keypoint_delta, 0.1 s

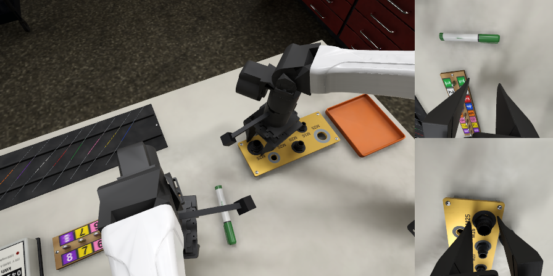R 108 578 286, 0 100 0, -64 0 77, 47. L -35 512 73, 0 100 1, 5 1 -100, 51. Camera 612, -2 88 47, 100 3 0

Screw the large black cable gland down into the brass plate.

R501496500510501515485500487 L500500500500500500500500500
